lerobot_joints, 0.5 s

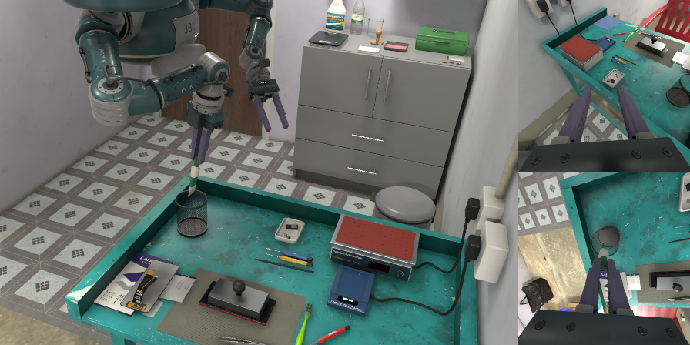R joints 54 51 -62 119 80 -105 168, 249 -192 926, -19 0 -98, 95 -27 -18, 10. L joints 77 52 -117 124 -4 -32 -98, 365 53 926, 58 -58 -57, -71 -71 0, 42. Torso joints 593. Camera 718 -1079 1497, -28 80 -52, 93 35 4
{"right_j1.pos": 53.7, "right_j2.pos": 51.1, "right_j3.pos": -61.6, "right_j4.pos": 119.0, "right_j5.pos": 79.9, "right_j6.pos": -104.6, "right_j7.pos": 168.3, "right_grip.pos": 13, "left_j1.pos": 77.0, "left_j2.pos": 51.8, "left_j3.pos": -117.4, "left_j4.pos": 123.5, "left_j5.pos": -3.7, "left_j6.pos": -32.0, "left_j7.pos": -97.7, "left_grip.pos": 53, "t1.pos": 592.5}

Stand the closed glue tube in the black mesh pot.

{"right_j1.pos": 50.2, "right_j2.pos": 50.4, "right_j3.pos": -63.8, "right_j4.pos": 116.0, "right_j5.pos": 75.0, "right_j6.pos": -100.6, "right_j7.pos": 165.7, "right_grip.pos": 10, "left_j1.pos": 76.9, "left_j2.pos": 51.8, "left_j3.pos": -117.4, "left_j4.pos": 123.5, "left_j5.pos": -3.7, "left_j6.pos": -32.0, "left_j7.pos": -97.7, "left_grip.pos": 53, "t1.pos": 592.5}
